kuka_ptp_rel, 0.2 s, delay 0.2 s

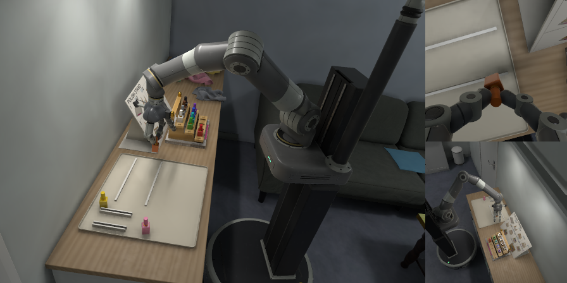R joints -26 48 -54 101 27 64 56, 593 -139 950, -2 -4 -100, -49 -87 4, 9, tips 0 -18 175, 30 102 173, 0 15 178, -30 104 173. Torso joints 797. Base. Camera 558 920 1687, -16 -81 -57, -99 10 13

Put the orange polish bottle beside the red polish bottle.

PTP_REL {A1 3.80, A2 -2.68, A3 -1.11, A4 2.68, A5 -1.38, A6 -0.46, A7 -4.24}
GRIP(0.0)
SET_index({index_x 0.0, index_y -2.3, index_z 1.0})
